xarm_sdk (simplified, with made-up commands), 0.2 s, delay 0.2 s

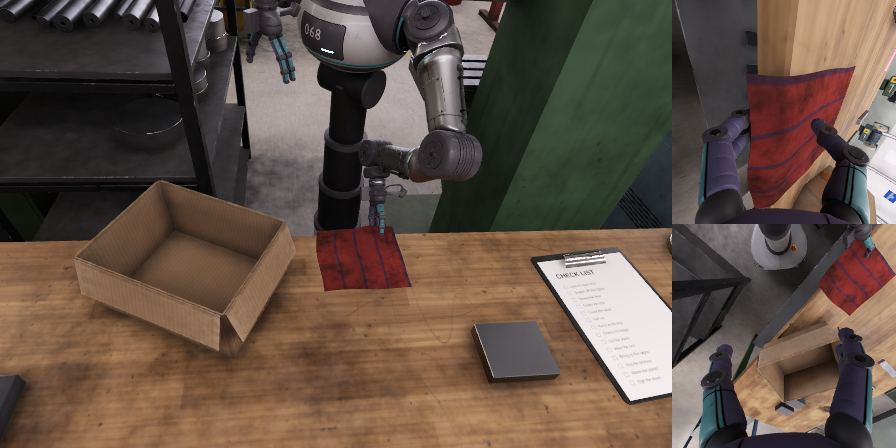R 275 18 1198, 0 0 -100, 0 100 0, 83, tips 0 -50 96, 8 49 97, -8 49 97. L 177 242 867, 48 50 -72, 49 52 70, 40, tips 0 29 96, 8 -22 97, -8 -22 97. Camera 742 534 1522, -56 -41 -72, -64 77 7
right.set_servo_cartesian([275.2, 18.0, 1197.8, -180.0, 0.1, -179.9])
right.set_gripper_position(850)
right.move_thumb(0.0, -49.8, 96.1)
right.move_index(7.6, 49.0, 96.9)
right.move_middle(-7.6, 49.0, 96.9)
left.set_servo_cartesian([176.8, 242.1, 866.7, 135.9, 0.2, 136.4])
left.set_gripper_position(405)
left.move_thumb(0.0, 28.6, 96.4)
left.move_index(7.6, -22.2, 96.6)
left.move_middle(-7.6, -22.4, 96.7)

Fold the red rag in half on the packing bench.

right.set_servo_cartesian([275.3, 17.8, 1198.0, -180.0, 0.1, -179.9])
left.set_servo_cartesian([172.5, 237.2, 867.9, 135.9, 0.2, 136.4])
left.set_gripper_position(260)
left.move_thumb(0.0, 21.0, 96.4)
left.move_index(7.6, -14.5, 96.6)
left.move_middle(-7.6, -14.7, 96.8)
